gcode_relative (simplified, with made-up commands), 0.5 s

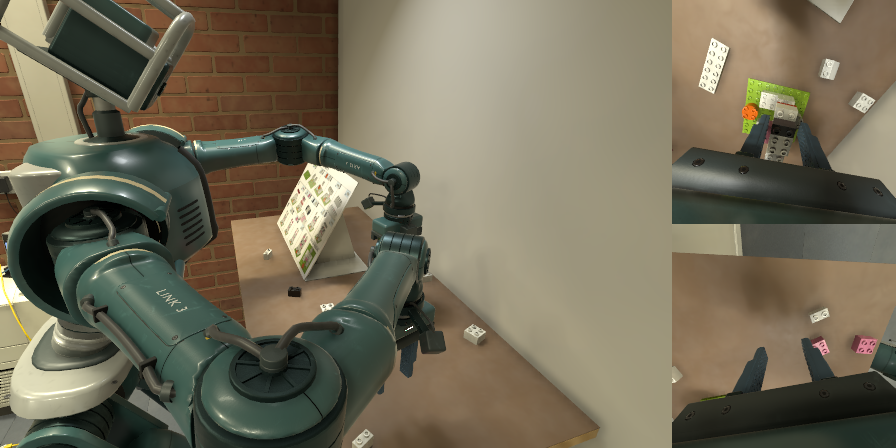R 404 -281 851, 0 0 -100, -96 -27 0, 48. L 543 0 872, -1 1 -100, 96 28 0, 40. Base. Camera 191 -659 1287, 28 88 -39, 95 -30 0

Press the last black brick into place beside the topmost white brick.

T2 G91 G1 X-61.2 Y32.3 Z23.2 A-0.1 B0.4 C-11.5 S48.3
